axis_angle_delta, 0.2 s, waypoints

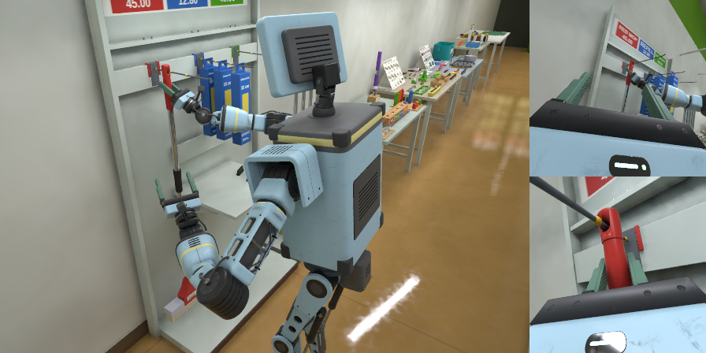R 757 -44 567, 75 25 61, 31 -95 0, 34. L 392 298 376, 70 -39 60, -50 -87 1, 92. Base. Camera -453 1055 961, 48 -74 -46, -84 -55 0

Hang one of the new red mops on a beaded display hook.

right position: 1.1 -0.1 -0.1; rotation: 0.51 0.75 -0.42 0.4; gripper: 0.0
left position: -0.1 0.0 0.0
